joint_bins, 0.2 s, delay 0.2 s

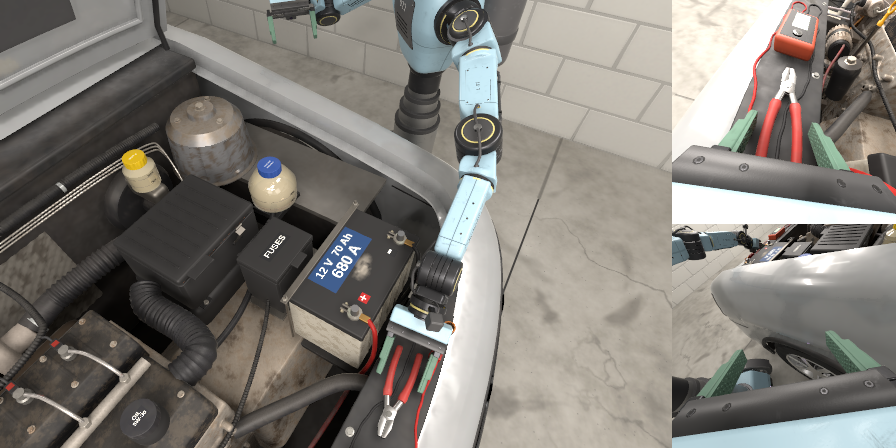R joints 45 31 -26 115 -88 84 -22, 414 -64 950, 5 84 -55, 100 -9 -5, 110. L joints 54 71 -74 27 -83 19 6, 406 894 766, 51 61 -60, 77 -64 0, 71. Torso joints 149. Camera 585 1103 1550, -15 -60 -79, -97 25 0

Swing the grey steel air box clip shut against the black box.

128 128 128 128 128 128 128 255 145 145 118 157 96 139 161 165 128
